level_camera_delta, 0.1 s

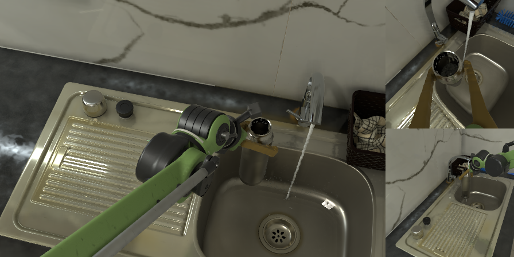R 138 948 584, 51 77 38, 60 0 -80, 70. Camera 1103, -1 84 54, 100 2 0

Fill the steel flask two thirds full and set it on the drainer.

R470462505500494500464
